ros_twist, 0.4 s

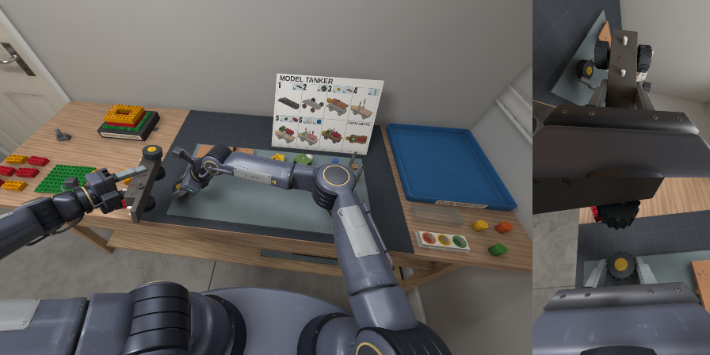R 452 354 876, 0 71 -71, 100 -1 0, 52. L 398 410 989, 78 -57 -27, 22 -15 96, 46. Base. Camera 47 13 1502, 61 7 -79, 12 -99 0

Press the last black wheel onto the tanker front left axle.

right_twist: {linear: {x: -0.018, y: -0.039, z: 0.230}, angular: {x: 0.08, y: 0.17, z: -0.20}}
right_gripper: {position: 0.042}
left_twist: {linear: {x: 0.000, y: 0.000, z: 0.000}, angular: {x: 0.00, y: 0.00, z: 0.00}}
left_gripper: {position: 0.036}
cmd_vel: {linear: {x: 0.000, y: 0.000}, angular: {z: 0.000}}
